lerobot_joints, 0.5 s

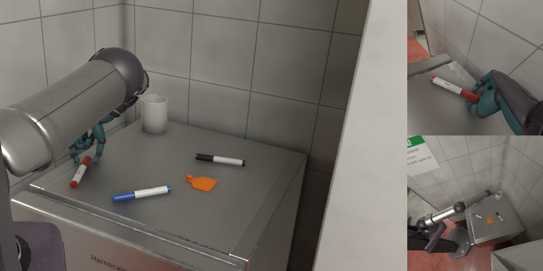R joints 40 84 42 33 -6 88 -88, 613 -185 15, -29 11 -95, 34 94 0, 19, tips 15 23 124, 15 70 125, 7 43 74, -10 40 66, -21 39 60. Torso joints 719. Camera -390 -108 543, 84 -34 -42, -34 -94 6
{"j1.pos": 39.5, "j2.pos": 84.1, "j3.pos": 41.6, "j4.pos": 33.0, "j5.pos": -6.1, "j6.pos": 87.8, "j7.pos": -88.0, "grip.pos": 20, "thumb_x.pos": 15.3, "thumb_y.pos": 22.8, "thumb_z.pos": 124.3, "index_x.pos": 15.4, "index_y.pos": 70.4, "index_z.pos": 125.3, "middle_x.pos": 6.6, "middle_y.pos": 43.4, "middle_z.pos": 73.8, "ring_x.pos": -9.8, "ring_y.pos": 39.9, "ring_z.pos": 66.3, "little_x.pos": -20.9, "little_y.pos": 38.7, "little_z.pos": 59.8, "t1.pos": 719.1}

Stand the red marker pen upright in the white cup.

{"j1.pos": 39.8, "j2.pos": 83.6, "j3.pos": 41.6, "j4.pos": 34.1, "j5.pos": -6.1, "j6.pos": 87.3, "j7.pos": -88.0, "grip.pos": 10, "thumb_x.pos": 15.4, "thumb_y.pos": 30.1, "thumb_z.pos": 124.3, "index_x.pos": 15.5, "index_y.pos": 63.8, "index_z.pos": 125.3, "middle_x.pos": 6.5, "middle_y.pos": 44.2, "middle_z.pos": 73.4, "ring_x.pos": -10.7, "ring_y.pos": 40.0, "ring_z.pos": 66.0, "little_x.pos": -21.4, "little_y.pos": 38.7, "little_z.pos": 59.8, "t1.pos": 719.1}
